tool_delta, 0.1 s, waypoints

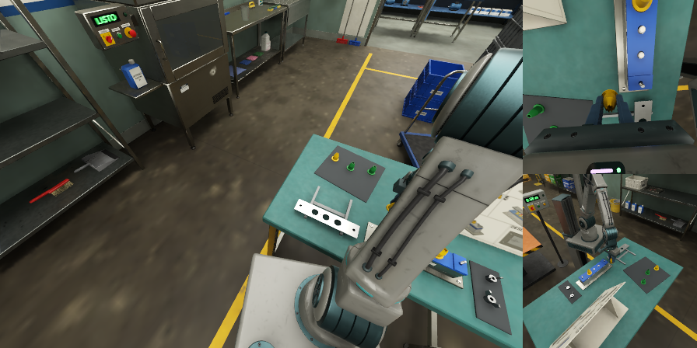R 457 568 317, 0 100 1, -49 0 -87, 23. Base. Camera 688, 0 78 63, 100 0 0

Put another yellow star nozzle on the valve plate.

R590557502500500499495 B500500499
